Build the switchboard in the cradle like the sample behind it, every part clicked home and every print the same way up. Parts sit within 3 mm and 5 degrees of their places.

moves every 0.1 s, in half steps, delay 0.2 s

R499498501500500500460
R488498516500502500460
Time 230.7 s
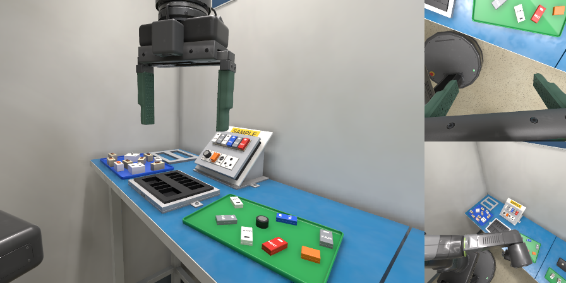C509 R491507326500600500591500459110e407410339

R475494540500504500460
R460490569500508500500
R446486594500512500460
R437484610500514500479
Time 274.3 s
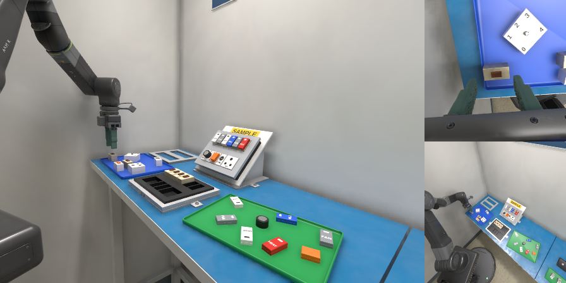C509 R401546466500600500565500424052e382426399

hold
hold
R500512500
R500526500
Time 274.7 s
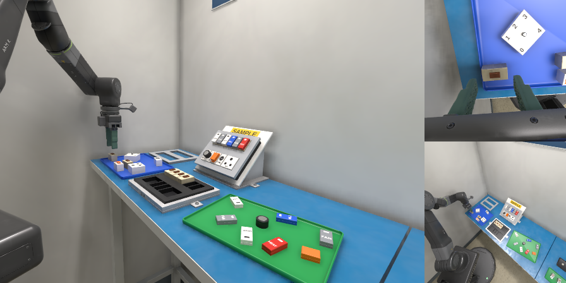C509 R402546466500600500565500424052e382426399

R500534500
R500534497
R500526497
R500518497
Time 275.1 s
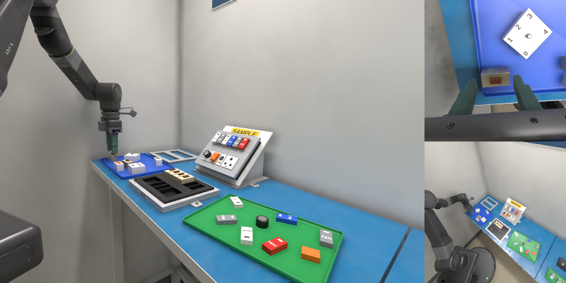C509 R402551466500600500565500424052e382428402

hold
hold
hold
R501498499500500500460
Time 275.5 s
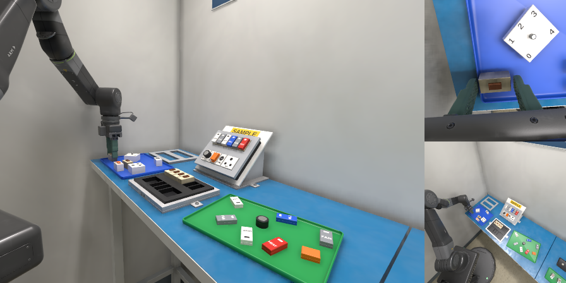C509 R402555466500600500565500424052e382430404

R501498499500500500460
R501500499500500500460
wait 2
R499498499500500500490
R499498499500500500490
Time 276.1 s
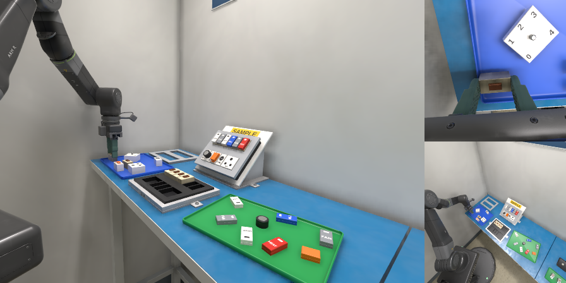C509 R402555466500600500565500424043e382430404

R500498497500500500490
hold
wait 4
R501468499
R503440497501498501500
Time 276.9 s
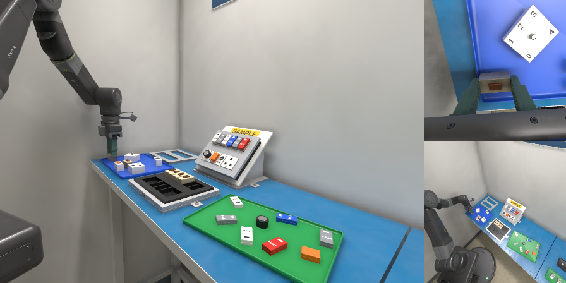C509 R402555466500600500565500424043e382430404

R519436482501494501500
R542452462500486500500
R573472442500470500500
R595488424500456500500
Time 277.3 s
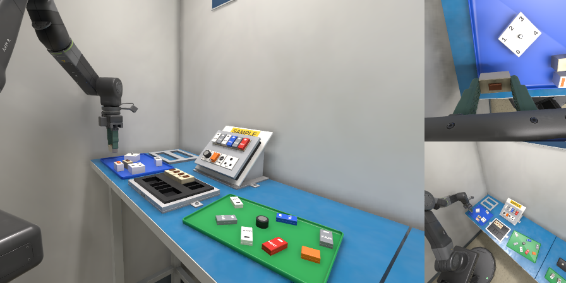C509 R404544464500600501568501426043e383425398

R607498413499450499500
R607498410499446499500
R605500412499444499500
R607500413501444499500
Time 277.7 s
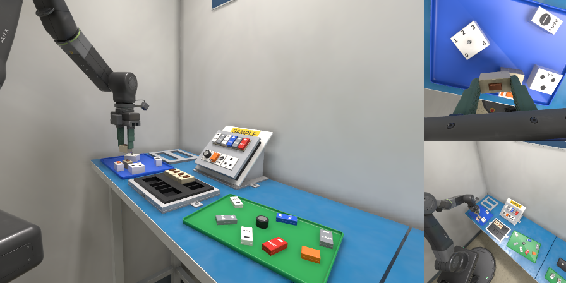C509 R425542447499600500588501452043e391420389

R607500413501446499500
R607498413500446497500
R605498412499444499500
R604498413499444499500
